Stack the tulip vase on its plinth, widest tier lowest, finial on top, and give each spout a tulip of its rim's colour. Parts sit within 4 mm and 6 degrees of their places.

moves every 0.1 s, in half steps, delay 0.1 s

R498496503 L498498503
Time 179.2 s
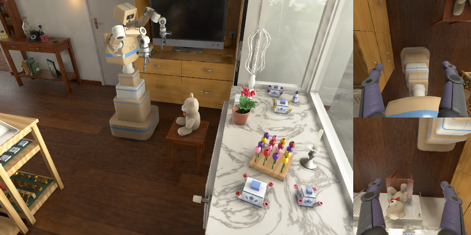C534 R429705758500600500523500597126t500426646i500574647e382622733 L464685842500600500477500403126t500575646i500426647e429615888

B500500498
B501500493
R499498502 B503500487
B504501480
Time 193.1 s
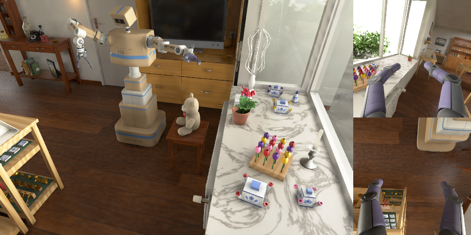C534 R286705765500600500596500473126t500426646i500574647e262622813 L523645624509493401404471494053t500535646i500466647e471651732

L495496504
hold
hold
hold
B498503500
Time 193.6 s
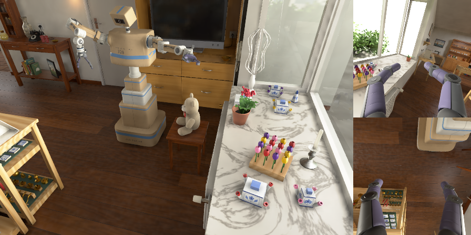C534 R286705765500600500596500473126t500426646i500574647e262622813 L522645624508492401405469495053t500535646i500466647e470651731

B493510500
B486520500
B480529501
B474537501
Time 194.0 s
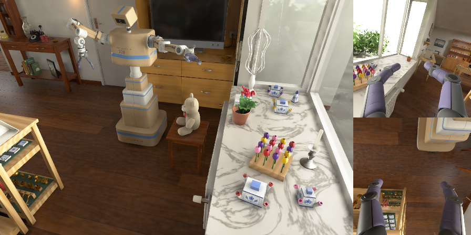C534 R289706766501600500596499473126t500426646i500574647e267622814 L526645626508492401405470494053t500535646i500466647e474651733

L505500503 B470543501
B468546501
B467547501
B467547501
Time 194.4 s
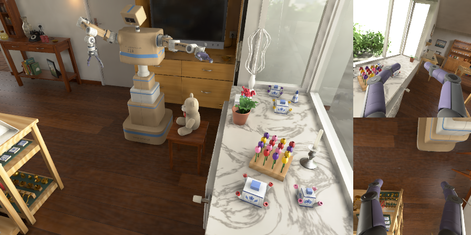C534 R310705773500600500596500473126t500426646i500574647e287622821 L548645633509492401405469494053t500535646i500466647e495651740

B471543501
B474538501
B479530501
B485521501
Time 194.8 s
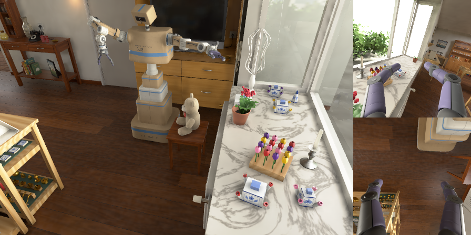C534 R332705780500600500596500474126t500426646i500574647e308622828 L570646641509492401405469494053t500535646i500466647e516651748

B492511500
hold
hold
hold
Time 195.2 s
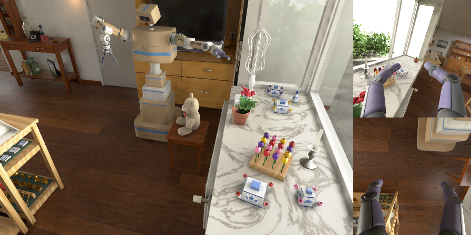C534 R338705782500600500596500474126t500426646i500574647e314622830 L576645644509492401405470494053t500535646i500466647e523651750

hold
hold
hold
hold
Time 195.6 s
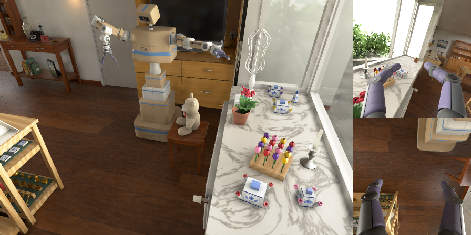C534 R338705782500600500596500474126t500426646i500574647e315622830 L576646644509492401405469494053t500535646i500466647e523651750

B500501500
B500505500
B500514500
B500523499
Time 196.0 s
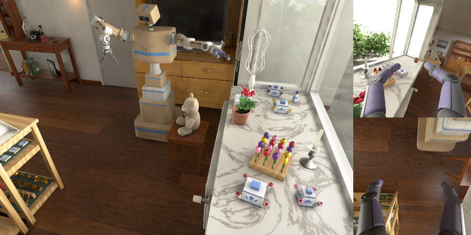C534 R339705782500600500596500474126t500426646i500574647e315622830 L576645643509492401405470494053t500535646i500466647e524651750

B500533499
B500541499
B500548498
B500556498
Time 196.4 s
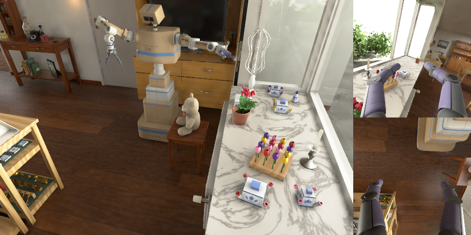C534 R351705779500600500596500473126t500426646i500574647e328622827 L588645640509492401405470494053t500535646i500466647e536651747

B500561498
B500567498
B500569498
B500572498
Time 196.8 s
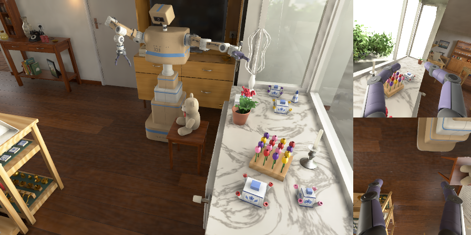C534 R375705773500600500596500473126t500426646i500574647e352622821 L611645632508492401405470495053t500535646i500466647e559651739

B500571498
B500571498
B500568498
B500567498
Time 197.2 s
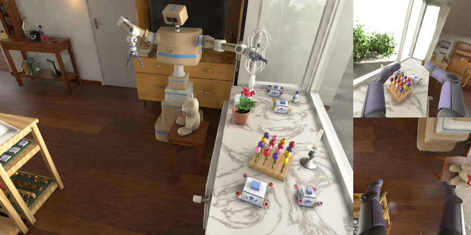C534 R404705765500600500596500472126t500426646i500574647e381622813 L640646623507492401405469495053t500535646i500466647e588651731

B500562498
B500556498
B500548498
B500540499
